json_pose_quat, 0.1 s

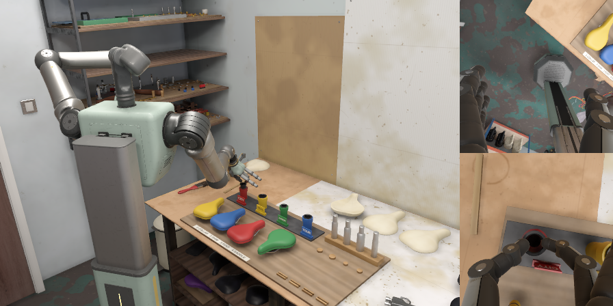R 738 -216 128, 44 -20 -88, -31 -95 6, 16, tips 0 -19 144, 23 101 131, 0 15 146, -23 101 131. L 451 264 537, 0 0 -100, 0 -100 0, 126, tips 0 76 145, 23 -74 147, 0 -74 147, -23 -74 147. Base. Camera -1139 -769 1059, 88 29 -36, 29 -95 -5
{"right": {"position": [0.738, -0.216, 0.128], "rotation": [0.068, 0.958, -0.146, 0.238], "gripper": 0.016, "thumb": [0.000, -0.019, 0.144], "index": [0.023, 0.101, 0.131], "middle": [0.000, 0.015, 0.146], "ring": [-0.023, 0.101, 0.131]}, "left": {"position": [0.451, 0.264, 0.537], "rotation": [0.000, -1.000, 0.000, 0.001], "gripper": 0.126, "thumb": [0.000, 0.076, 0.145], "index": [0.023, -0.074, 0.147], "middle": [0.000, -0.074, 0.147], "ring": [-0.023, -0.074, 0.147]}, "base": [0.000, 0.000, 0.000]}

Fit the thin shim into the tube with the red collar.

{"right": {"position": [0.738, -0.216, 0.122], "gripper": 0.001, "thumb": [0.000, -0.010, 0.141], "index": [0.023, 0.100, 0.131], "middle": [0.000, 0.002, 0.141], "ring": [-0.023, 0.101, 0.130]}, "left": {"rotation": [0.001, -1.000, 0.000, 0.001]}}
